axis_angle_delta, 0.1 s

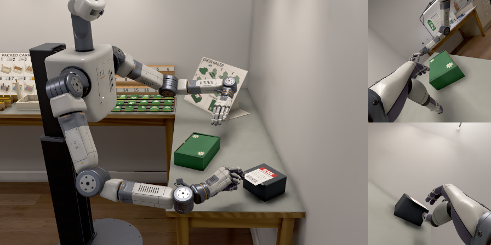R 691 -220 886, 71 52 -47, 38 28 88, 30, tips 15 24 124, 24 69 125, 6 69 125, -10 40 66, -22 39 59. L 567 245 905, -7 -40 -91, 15 90 -41, 96, tips 15 12 123, 21 -105 124, 4 -106 125, -13 -107 122, -28 -105 102. Base. Camera 711 -1307 1594, -18 90 -40, 98 19 0

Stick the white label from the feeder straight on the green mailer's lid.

right position: 1.5 1.3 -0.5; rotation: 0.00 0.00 1.00 5.5; gripper: 3.0; thumb: 0.0 0.0 0.0; index: 0.0 0.0 0.0; middle: 0.0 0.0 0.0; ring: 0.0 0.0 0.0; little: 0.0 0.0 0.0
left thumb: 0.0 0.0 0.0; index: 0.0 0.0 0.0; middle: 0.0 0.0 0.0; ring: 0.0 0.1 0.0; little: 0.0 0.0 0.0
base: 0.0 0.0 0.0
